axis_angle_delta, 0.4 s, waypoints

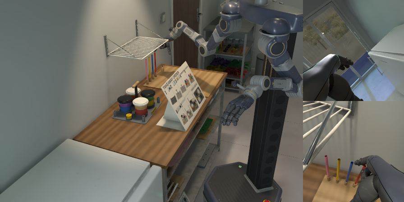R 367 -710 241, 31 27 -91, 67 -74 1, 81, tips 11 -19 120, 21 110 122, 6 45 62, -10 43 56, -22 42 51. L 360 387 287, 43 25 -87, -75 -43 -50, 96, tips 15 12 123, 21 -106 124, 4 -106 125, -13 -107 122, -28 -104 102. Base. Camera 906 1380 1009, -18 -86 -48, -97 23 -5

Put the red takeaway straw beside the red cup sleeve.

right position: 2.1 -7.9 0.6; rotation: -0.26 0.42 -0.87 10.6; gripper: 8.1; thumb: 0.0 0.0 0.0; index: 0.0 0.3 -0.2; middle: 0.0 0.0 0.0; ring: 0.0 0.0 0.0; little: 0.0 0.0 0.1
left position: 0.0 0.1 0.0
base: 0.0 0.0 0.1
